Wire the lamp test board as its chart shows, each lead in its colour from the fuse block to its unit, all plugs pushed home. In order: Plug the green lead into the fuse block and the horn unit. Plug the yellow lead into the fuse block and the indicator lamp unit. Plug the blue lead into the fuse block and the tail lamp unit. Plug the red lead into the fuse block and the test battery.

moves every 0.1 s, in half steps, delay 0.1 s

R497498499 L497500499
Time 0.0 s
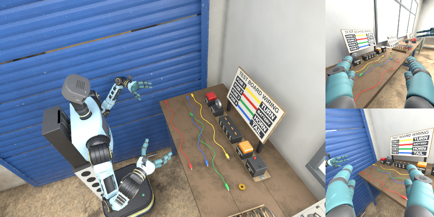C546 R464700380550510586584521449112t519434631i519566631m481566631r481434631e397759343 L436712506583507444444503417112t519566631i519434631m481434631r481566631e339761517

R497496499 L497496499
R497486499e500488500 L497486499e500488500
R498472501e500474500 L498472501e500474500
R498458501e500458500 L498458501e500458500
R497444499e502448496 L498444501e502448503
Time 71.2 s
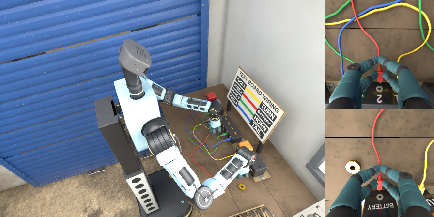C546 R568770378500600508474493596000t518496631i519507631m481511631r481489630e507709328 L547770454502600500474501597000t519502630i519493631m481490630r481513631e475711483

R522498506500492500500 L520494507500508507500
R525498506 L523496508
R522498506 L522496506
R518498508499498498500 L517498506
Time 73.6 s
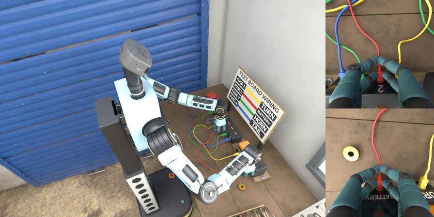C546 R575770380500600507470493595000t518496631i519507631m481511631r481489630e512709333 L555770456499600500478500597000t518502630i519493631m481490630r481513631e482706480

Rt500516490i500474483m500473484r500526485 Lt500485490i500526482m500525485r500474485
Rt500498497i500496495m500493495r500507496 Lt500504498i500505495m500506496r500492496
Rt500484500i500512500m500508500r500492500 Lt500517500i500488499m500491500r500507500
Rt500483500i500516500m500510500r500490500 Lt500519501i500486500m500489501r500509500
Rt500484502i500518502m500511501r500490501 Lm500488501r500510501
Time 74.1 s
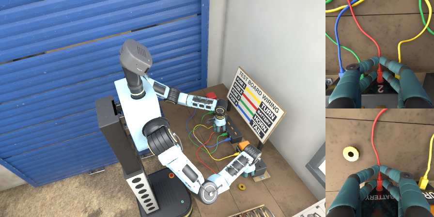C546 R575770380500600507470493595005t518488630i519510630m481514630r481485630e511709332 L554770456499600500478500597005t518511630i519490629m481486630r481515630e482706480

Rt500493501i500510501m500507501r500494501 Lt500506501i500492501m500493501r500506501
Rt500499500i500503500m500502500r500498500 Lm500498500r500502500
R500498500i500499500
R495484499r500501500 L496490500m500501500r500499500
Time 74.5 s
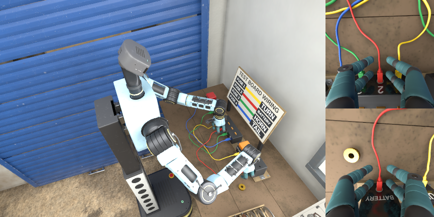C546 R575770380500600507470493595028t518478631i519523631m481522631r481478631e511709333 L554770456499600500478500597026t518521631i519480631m481478631r481522631e482706480

R486468496 L491480501
R472448491 L485466497
R456434488 L477456497
R427430498500498500500 L465446492
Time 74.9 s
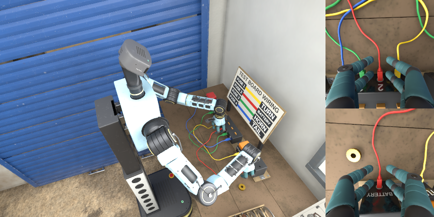C546 R573765379501600508470493595026t518479631i519521631m481521631r481479631e510707328 L553767455499600500478500597026t518521631i519479631m481479631r481521631e481707482

R402430515501496497500e459494457 L453440490
R382442543500494496500 L433440493500500493500
R370454567501492495500 L415444496502500483500
R366464585500492493500 L399454506502498471500
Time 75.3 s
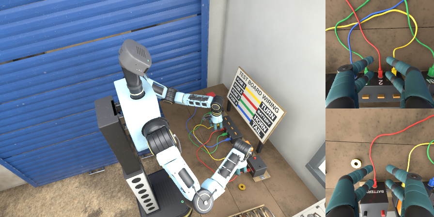C546 R558755382503600508468494594026t518479631i519521631m481521631r481479631e503707322 L546757454501600500477500597026t518521631i519479631m481479631r481521631e474711487

R366470596502490492500 L393462511500498461500
R368476603502490492500 L393472516502498455500
R369478604502490492500 L398478515501498453500
R372480602502490492500 L409482514501498458500
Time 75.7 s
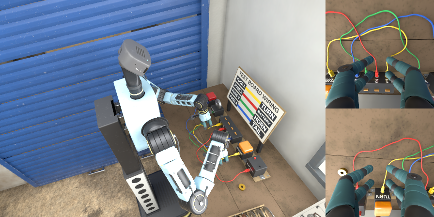C546 R538751396508599508462495593026t518479631i519521631m481521631r481479631e499711326 L531752456523597502477504597026t518521631i519479631m481479631r481521631e454718498

R379480598502490492500 L422486513500498461500
R393482590502492492500 L435488512501498467500
R408486577501494495500e483538570 L446492511500500472500
R429490560502494496500 L458494508500500477500
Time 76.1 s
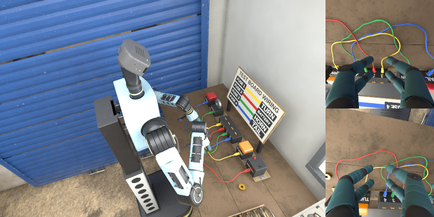C546 R519748411512599509458497591026t518479631i519521631m481521631r481479631e497718337 L519749458543590503477508597026t518521631i519479631m481479631r481521631e438717506

R446492546501496497500 L471496505500500484500
R465494527 L482496501
L491498501500500496500
hold
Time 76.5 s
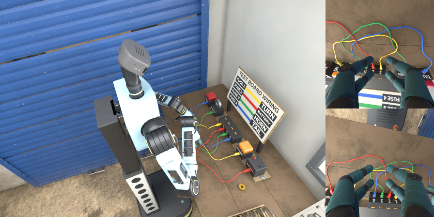C546 R511747418514599510456497590026t518479631i519521631m481521631r481479631e496721343 L515748459551586503477510597026t518521631i519479631m481479631r481521631e432716509

hold
hold
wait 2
R499500498 L498498497
hold
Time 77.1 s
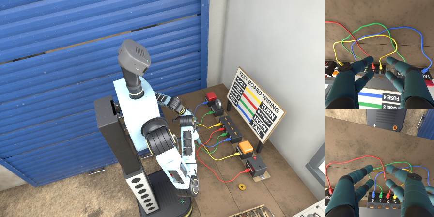C546 R510747419514599510456497590026t518479631i519521631m481521631r481479631e496721343 L514748459551586503478510597026t518521631i519479631m481479631r481521631e432716509

R499502498
hold
R499500498
hold
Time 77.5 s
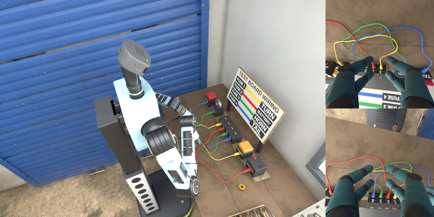C546 R511747419513599510456497590026t518479631i519521631m481521631r481479631e495721343 L514748458551586503478510597026t518521631i519479631m481479631r481521631e432716509

hold
hold
hold
hold
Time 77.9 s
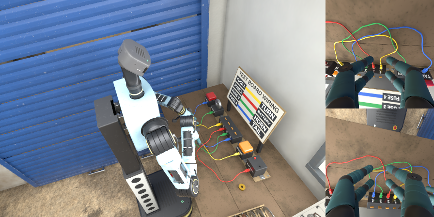C546 R511747419513599510456497590026t518479631i519521631m481521631r481479631e496721343 L514748458551586503478510597026t518521631i519479631m481479631r481521631e432716509

hold
hold
hold
hold
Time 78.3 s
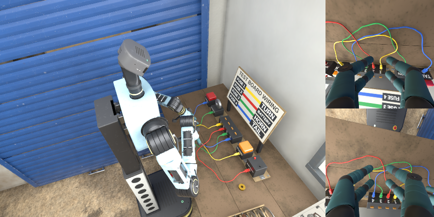C546 R511747419513599510456497590026t518479631i519521631m481521631r481479631e496721343 L514748458551586503478510597026t518521631i519479631m481479631r481521631e432716509

done
